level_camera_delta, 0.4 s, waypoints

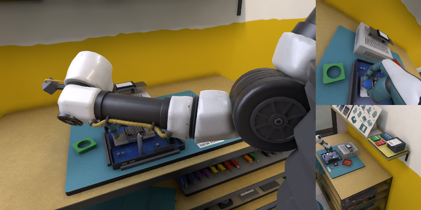R -146 290 471, -1 100 1, 7 -1 100, 11, tips 2 34 122, 25 56 124, 8 65 126, -10 43 56, -22 42 51. Base. Camera 356, -3 42 91, 100 7 0

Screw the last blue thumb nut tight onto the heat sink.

R505500501499501499514t503491501i501510500m502508500r500499502l500500500 B500500500
